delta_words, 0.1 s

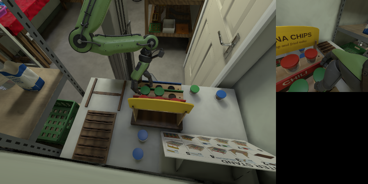R 2 576 370, 28 90 -32, -85 8 -52, 56, tips 15 11 125, 23 82 125, 7 82 126, -10 40 66. Base. Camera 741, -5 85 52, 100 6 0

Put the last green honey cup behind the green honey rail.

R right 2 up 3 away 1 ccw 2 tipleft 1 open 1t500500500m500501500r500500499 B500500500
